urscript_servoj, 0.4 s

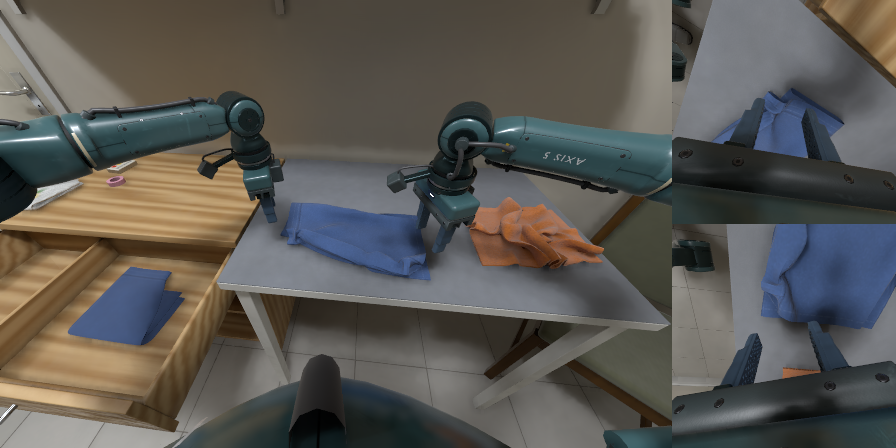R joints 98 49 -92 110 -89 93 -41, 441 -208 283, 6 -6 -100, 98 20 5, 55. L joints 99 28 -98 80 98 -84 -27, 545 121 278, 6 -5 -100, 98 20 5, 45. Torso joints 301. Base. Head -3 41. Camera 113 -4 608, 75 -4 -66, -5 -100 0
servoj([1.7078, 0.8544, -1.6012, 1.9248, -1.5453, 1.6272, -0.7071]) # right
rq_move(128) # right
servoj([1.7364, 0.4809, -1.7048, 1.3944, 1.7104, -1.4648, -0.4675]) # left
rq_move(152) # left
set_torso([0.301])
set_base([0.000, 0.000, 0.0000])
set_head([-0.0520, 0.7217])

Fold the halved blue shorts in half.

servoj([1.6555, 0.8345, -1.6069, 1.8508, -1.5382, 1.5836, -0.5131]) # right
servoj([1.7029, 0.3758, -1.7334, 1.2697, 1.7193, -1.4732, -0.7461]) # left
rq_move(158) # left
